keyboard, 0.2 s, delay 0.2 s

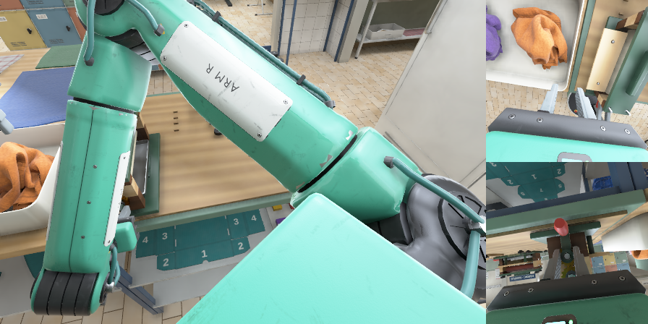R -274 464 273, -20 50 84, -97 0 -23, 23. L -482 295 359, 0 100 1, 98 0 22, 34. Base. Head -44 47. Camera 534, 0 73 68, 100 0 0

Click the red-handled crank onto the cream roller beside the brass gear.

R> a1 w3 x23
